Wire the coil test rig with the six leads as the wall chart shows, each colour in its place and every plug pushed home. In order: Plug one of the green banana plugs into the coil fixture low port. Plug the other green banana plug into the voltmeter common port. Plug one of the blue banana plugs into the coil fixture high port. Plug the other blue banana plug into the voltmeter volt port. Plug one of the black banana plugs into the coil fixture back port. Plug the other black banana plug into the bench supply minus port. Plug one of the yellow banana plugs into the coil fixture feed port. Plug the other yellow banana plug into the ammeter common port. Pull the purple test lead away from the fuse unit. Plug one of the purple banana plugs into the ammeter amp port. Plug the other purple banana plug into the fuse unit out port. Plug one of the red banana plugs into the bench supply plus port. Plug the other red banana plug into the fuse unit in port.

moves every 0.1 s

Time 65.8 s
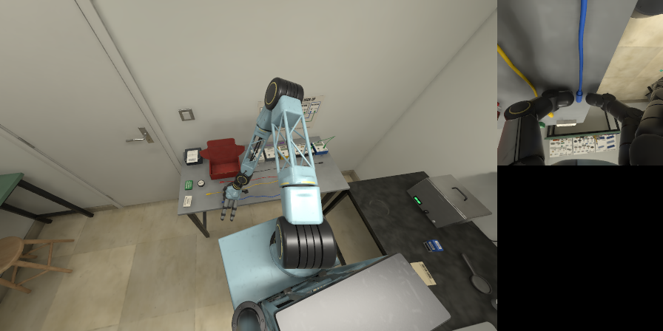C553 R460748368451585482518490402016t500479658i530625657m500518660r470624657e532583400

Rt500503500m500495500
Rt500503500m500495500
Rt500503500m500495500
Rt500504500m500495500
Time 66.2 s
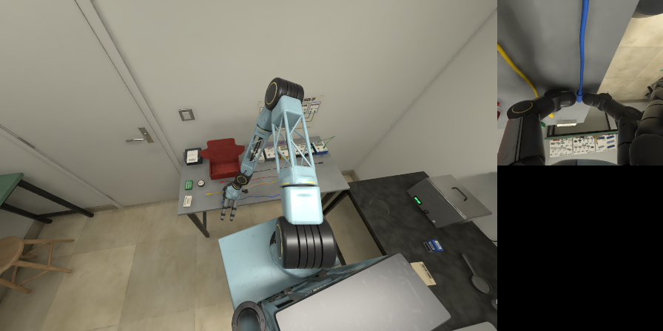C553 R459748368451585482518490402008t500482658i530625657m500513660r470624657e533583400

Rt500504500m500495500
Rt500504500m500500501
Rt500503498i500498502m500493496r500498502
Rt500508494i500493506m500484489r500495504
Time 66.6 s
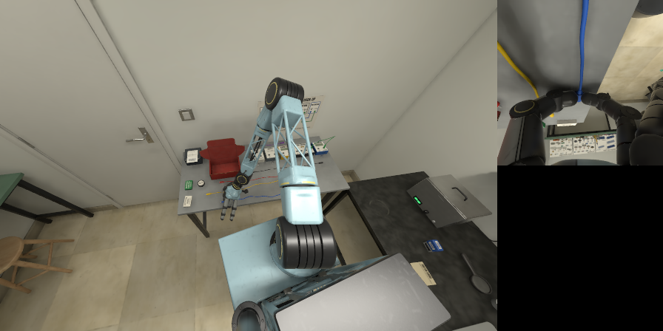C553 R459748368451585482518490402004t500484659i530625657m500512661r470624657e533583400

Rt500513491m500476483r500493506
Rt500514490i500492506m500476483r500492506
Rt500516490i500492506m500475483r500492506
Rt500515491i500492506m500476485r500492506
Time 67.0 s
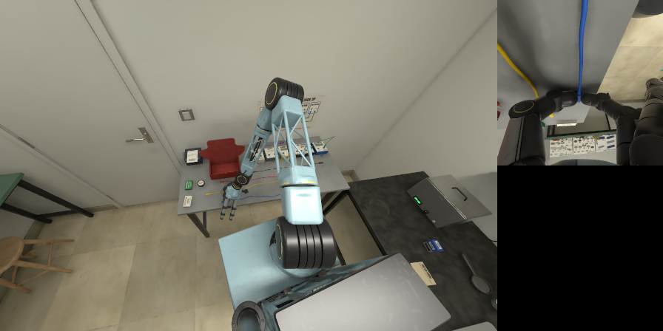C553 R459748368451585482518490402004t500484658i530615664m500511660r470615665e533583400

Rt500511493i500492505m500481488r500492505
Rt500508495i500492505m500486492r500492505
Ri500492505r500492505
Rt500509494i500492505m500485491r500492505
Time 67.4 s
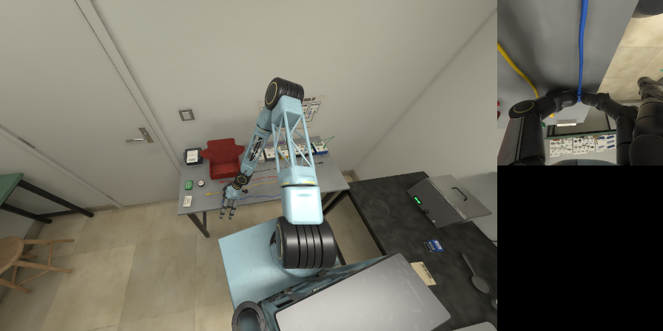C553 R459748368451585482518490402004t500484658i530606671m500511661r470606671e533583400

Rt500511493i500492504m500482489r500492504
hold
hold
Ri500496502r500496502
hold
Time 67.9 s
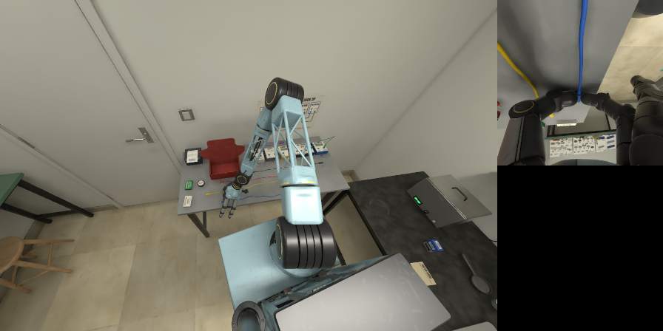C553 R459748368451585482518490402004t500484658i530596676m500511661r470597676e533583400

hold
R500498500
R500495500
R500489500
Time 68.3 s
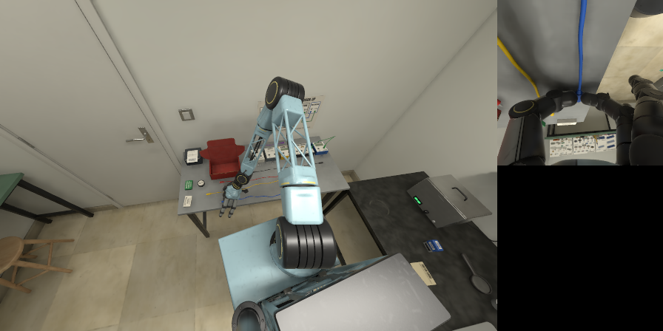C553 R460747368451585482518490402004t500484658i530594677m500511661r470595677e533582400

R500483500
R500475501t500508495i500499500m500486492r500499500
R501467502501500499500
R504459508502500498500
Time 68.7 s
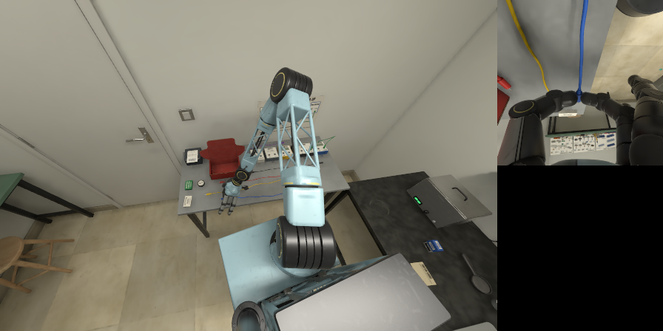C553 R460736369452586483518491402004t500484658i530593677m500511661r470593677e536574397

R506453512503500497500t500509495i500501500m500485491r500501500
R509449517504500496500t500511494m500482489
R511447519505500496500t500512492m500480487
R510446520505500496500t500514491m500478485
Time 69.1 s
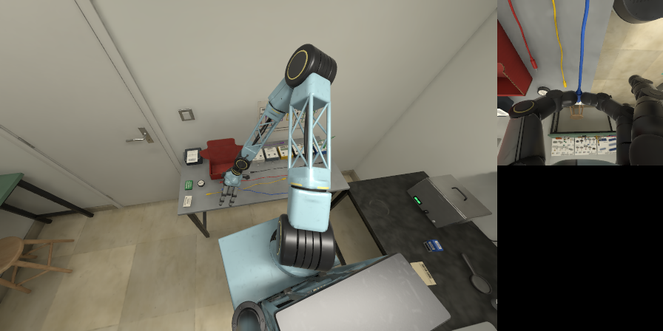C553 R464715376456589489517496402004t500483659i530595677m500511661r470595677e546554387

R511446520505500496500t500516490m500476483
R511446521505500495500t500517489m500473481e539468468
R511446521504500495500e535469467
R510446520504500496500t500517488e532472467
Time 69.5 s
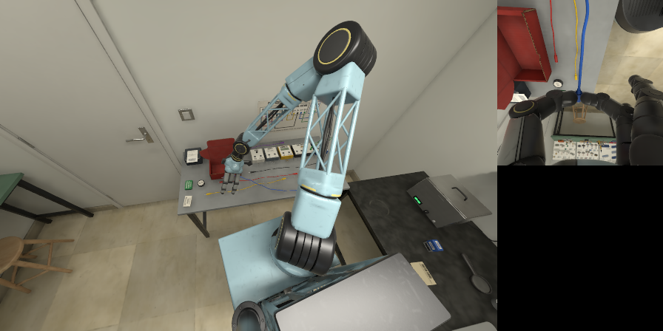C553 R469694384463593496517502401003t500483659i530594677m500510661r470595677e561540374

R510446520505500496500e529473466
R511446521505500496500e525475465
R511446521505500496500e521476465
R513448523504500497500e522481467
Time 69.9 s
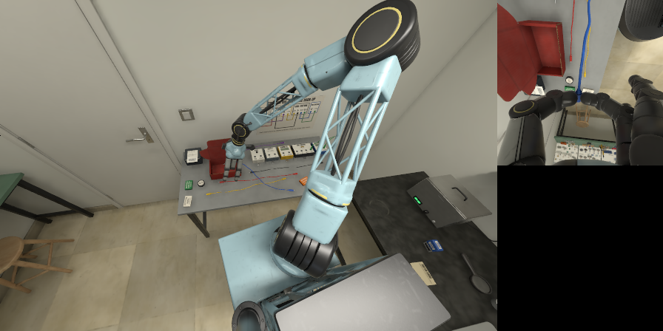C553 R473672392469595503517508402003t500483659i530594677m500510661r470595677e571529359

R516451525504500497500e524487471
R520454529504499499500e530495476
R523457531503498500500e533500480
R526459533502497501500
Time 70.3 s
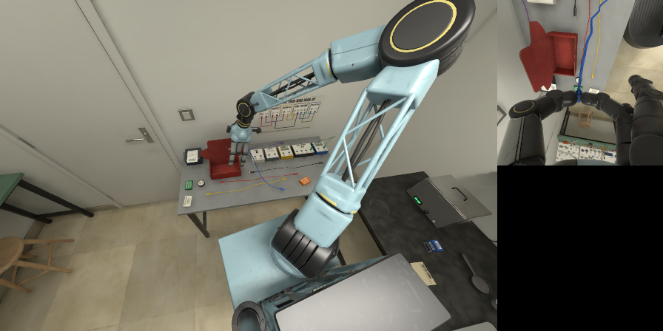C553 R481654403471595507519513403003t500483659i530594677m500510661r470595677e582525348

R526459534502497501500
R526459534503497501500
R527460534503497501500
R528463533503498501500
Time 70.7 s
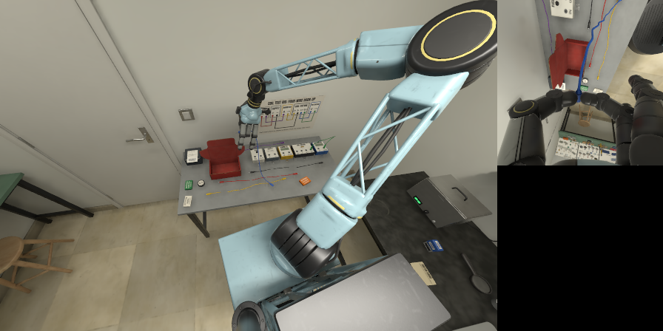C553 R492637416469595509524517404003t500483659i530594677m500510661r470595677e594527343

R530468532503498501500
R535482527503499500500
R541497523502501500500
R546513518502503500500
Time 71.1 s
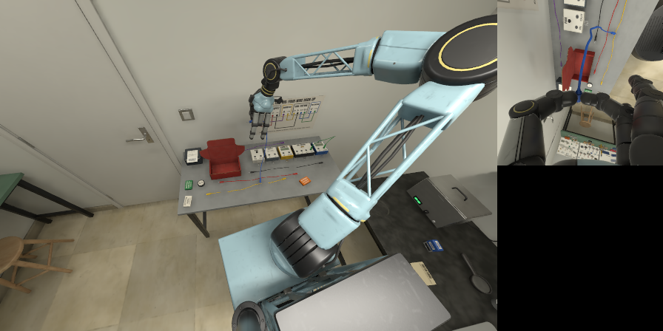C553 R507632427469594512524520405003t500483659i530594677m500510661r470595677e603531340

R549521516502503499500t500516489m500476483
R551525514502503499500t500514491i500499500m500480486r500499500
R551525514502504499500t500515490m500477484
R551525514503504499500m500478485e519510491
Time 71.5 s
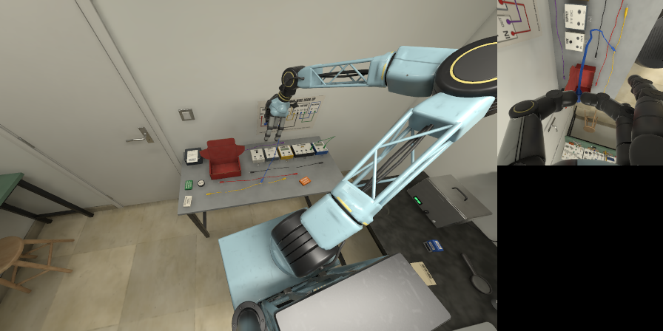C553 R527641433470594516519523405004t500483659i530593677m500510661r470593677e612537336

R550525513503503498500m500477484e516509492
R548526513503503497500t500517489m500475482e513508494
R545527513503504495500t500517488i500501499m500474481
R541530513503505490500r500501499
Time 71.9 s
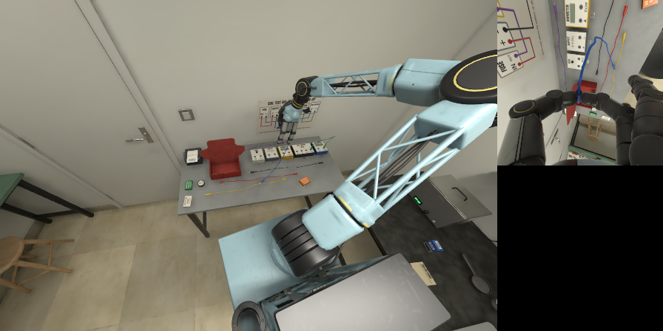C553 R546652439475595521516526405003t500483659i530594677m500510661r470593677e618541334

R534532513503505485500
R529534513504505482500
R527534513505506480500
R527533513505506480500
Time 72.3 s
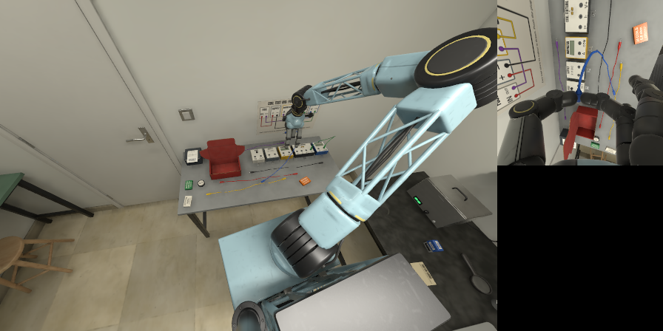C553 R559667445499596527515527405003t500483659i530594676m500510661r470594676e607536342

R525532513504506480500
R526533513504506480500
R527534514505505479500e463508538
R527535513505505479500e469517541
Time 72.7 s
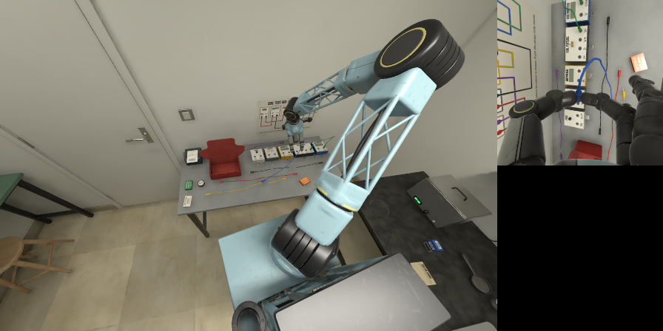C553 R571681450526591531516528405003t500483659i530594676m500510661r470594676e592535355

R526535514505506479500e474524543
R526535514505506479500e476531544
R526536514505506479500
R527536514505506479500
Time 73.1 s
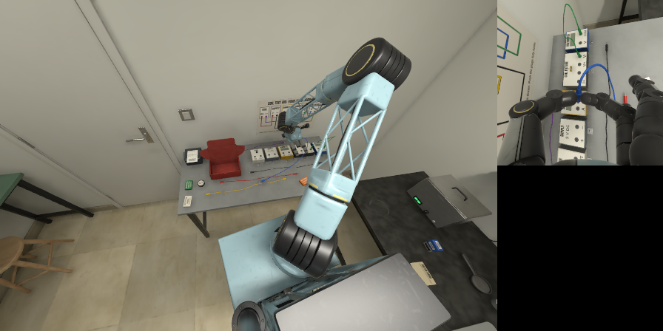C553 R583695456551579533516529406003t500483659i530594676m500510661r470594676e583547371

R527536514505505479500
R526537515505505479500
R526537515504505479500
R526535515503505481500
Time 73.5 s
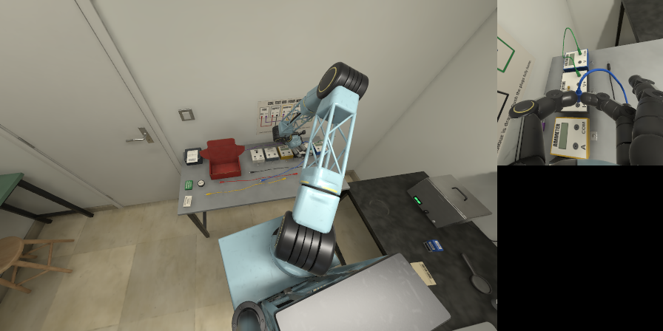C553 R595710462573561532517529406003t500483659i530594676m500510661r470594676e575566387

R526532515500504483500
R525526516495503487500
R524521518490501491500
R522515520486500494500e501532510
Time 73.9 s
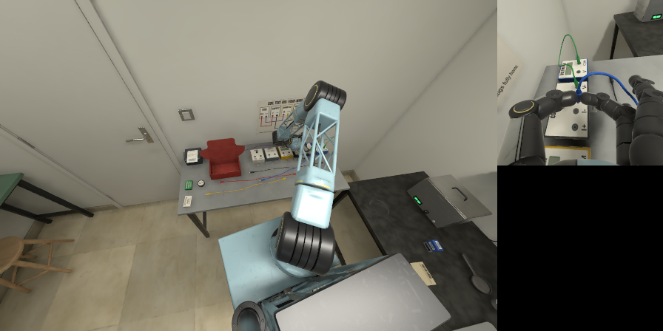C553 R606720469582551524518517403003t500483659i530594676m500510661r470594676e570585396

R522514519485500496500
R518511516487500497500
R513508511491500498500
R505503506495499499500
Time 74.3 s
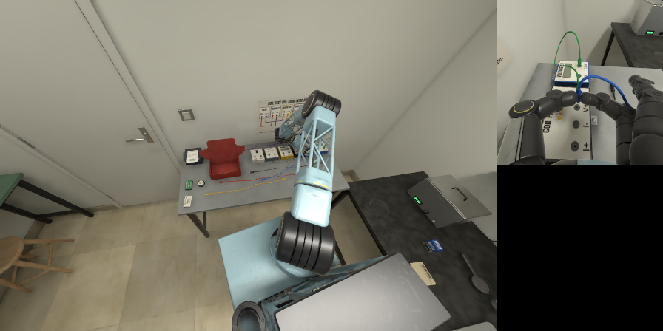C553 R612724474584551515518500402003t500483659i530594676m500510661r470594676e571595399

Rt500518489m500474482
Rt500514491i500497501m500479486r500497502
Rt500511493i500495502m500484490r500495502
Rt500510494i500497501m500485492r500497501
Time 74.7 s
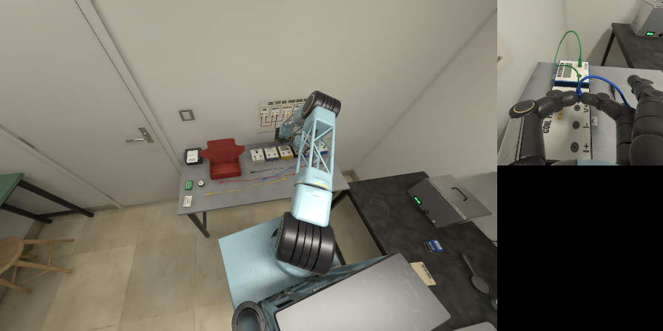C553 R612724475584551516519500402003t500483659i530591677m500510661r470591677e571596399

Ri500501500r500501500
hold
hold
hold
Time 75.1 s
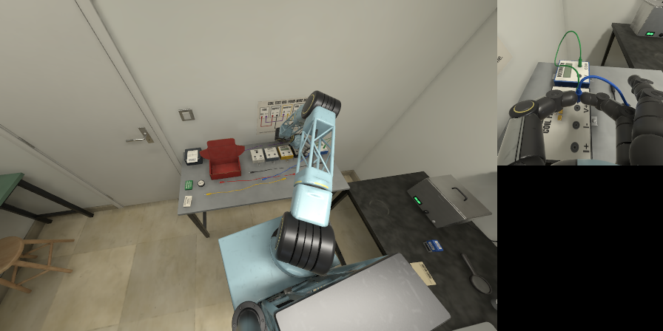C553 R612724475584551516519500402003t500483659i530593677m500510661r470593677e571596399

R500503500
R499507500
R498512500500500499500i500501500r500501499
R498515500
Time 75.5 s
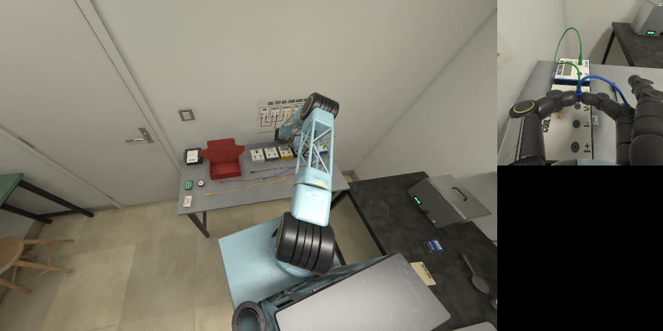C553 R612728475585551516519500402003t500483659i530594677m500510661r470594677e571598400

R499515500501500499500
R501512500
R502509500
R502508500
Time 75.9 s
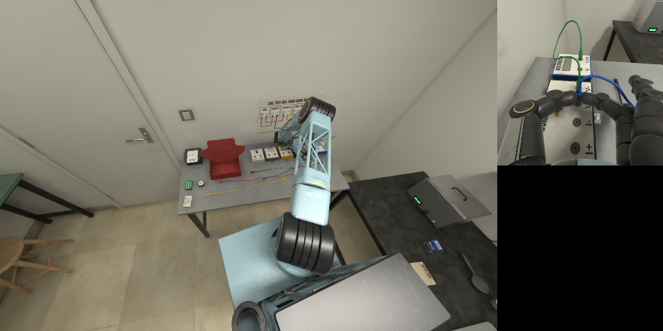C553 R612733475585550516518500402003t500483659i530594677m500510661r470594676e570603401

R501505500
R500504500499500501500
R499503500499500505500
R500503500498500509500
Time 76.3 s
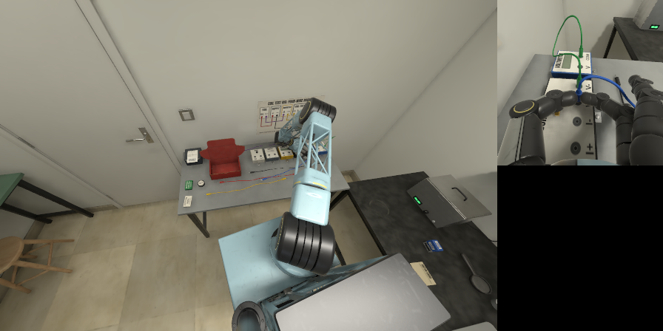C553 R612734475583553516518500402003t500483659i530594677m500510661r470594676e571604401

R500502499498500510500t500512493m500483489
R501502499498500508500t500514492m500480487
R500502499499500505500t500515491m500478485
Rt500517490m500475483
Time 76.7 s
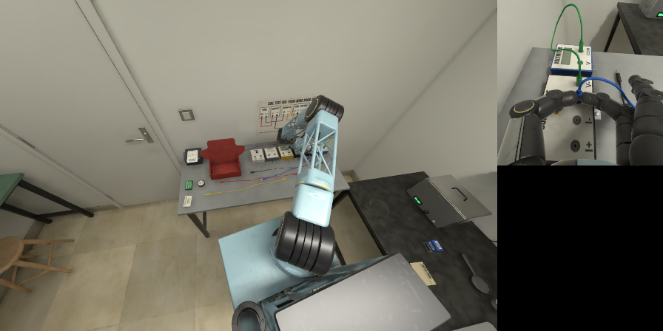C553 R612734475578561514518500402003t500484659i530594677m500510661r470594676e576600398

Rt500518488m500473480
Rt500519487m500472479
hold
Rt500519488
hold
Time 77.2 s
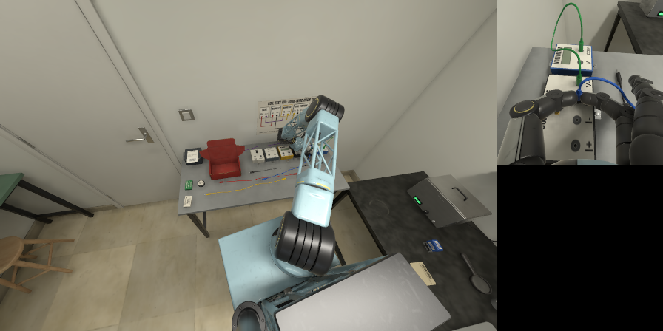C553 R612734475578561515518500402003t500484659i530594677m500510661r470594676e576600398

R499502499
hold
R499503499
R500503499
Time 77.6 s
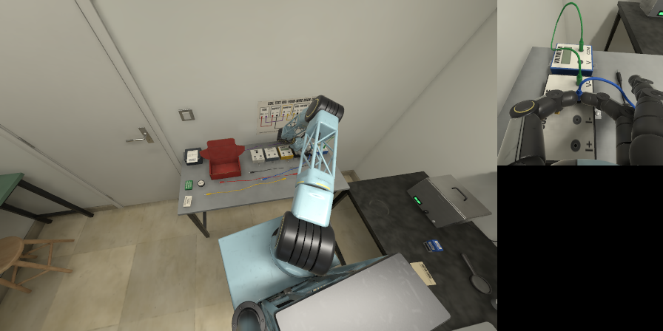C553 R612735475578561515518500402003t500484659i530594677m500510661r470594676e576600399

R500504499
R500506499
R499508499
R499510499
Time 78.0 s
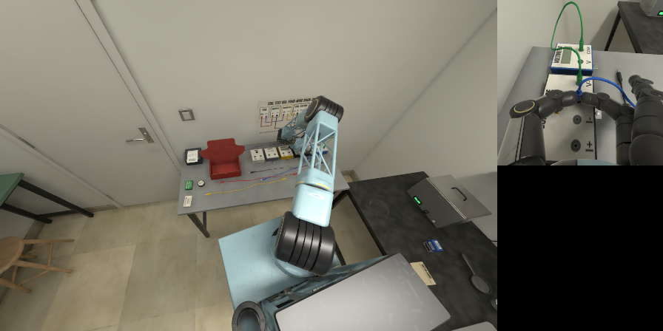C553 R612735475578561515518500402003t500484659i530594677m500511661r470594676e576601399

R500511499
R500511499
R501511499
R500510499
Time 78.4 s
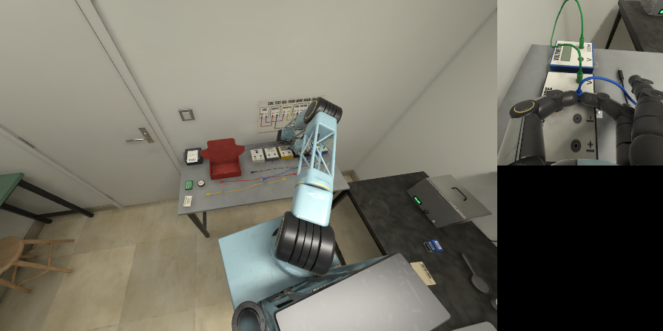C553 R612737475578561515518500402003t500484659i530594677m500511661r470594676e576603399

hold
R501508499
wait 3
R501505499t500515491m500478486
R501504499t500505497m500492496
R501503499t500499500m500499500
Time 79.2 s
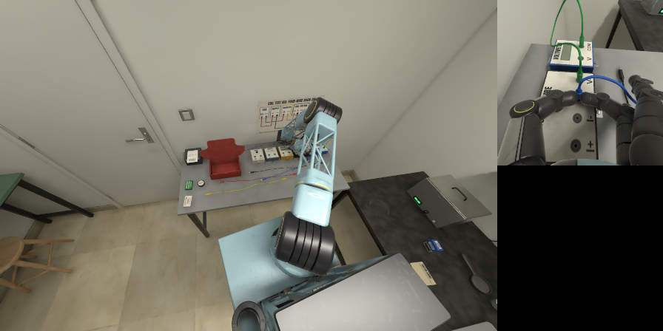C553 R612738475578561515518500402003t500483659i530594677m500510661r470594676e576603399

R501502499m500501500
Rt500499500
Rt500499500m500502500
R498498500t500496500m500504500
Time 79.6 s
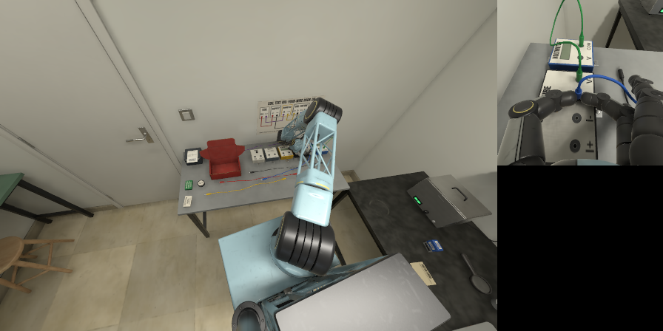C553 R612738475578561514518500402006t500482659i530594677m500511661r470594676e576603399

R495496500t500493500i500510495m500508500r500510495
R489492499t500490499i500519490m500510499r500517491
R484488499t500495499i500520489r500517491
R477482500t500499499i500516489r500516489
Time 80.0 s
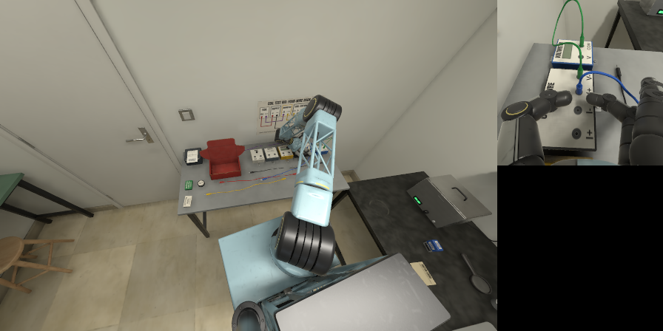C553 R608735474578561515518500402022t500474659i530611668m500520660r470609669e574600399

R471478500500500501500r500514490
R467477496499500504500i500505495r500511491
R466482490497500508500i500505496r500507494
R468489483496500513500
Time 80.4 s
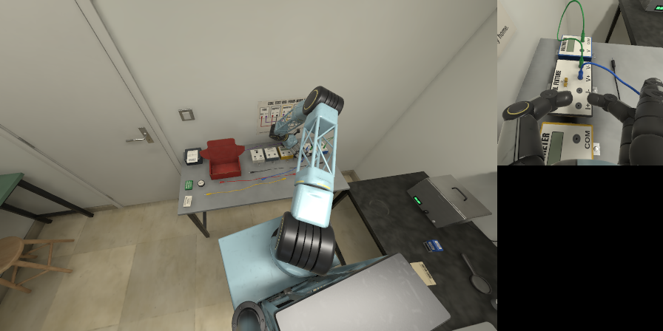C553 R594726472573567514519499402023t500476658i530616664m500522660r470620661e571591398

R470496476495500517500r500505495
R470500472495500519500i500505496r500505496e529478483
R471501472495500519500i500505496
R471502472494500519500i500505496r500505496
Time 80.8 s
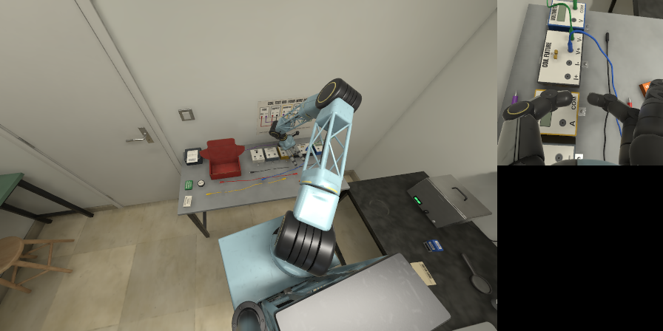C553 R581726461555583510520498402023t500476658i530621660m500522660r470623658e580581392

R471502471494500520500i500504496r500502498
R471502471494499520500
R471502472494499520500r500501499
R471503472493499520500i500501499
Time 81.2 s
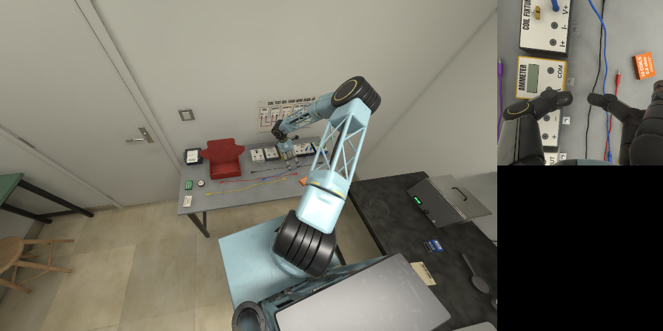C553 R569727449531595503523496403023t500476658i530625657m500522660r470623659e591577386

R470503472493499520500r500503497
R471503471493499520500
R471504471493499520500e539516481
R470504472493499520500e540522481
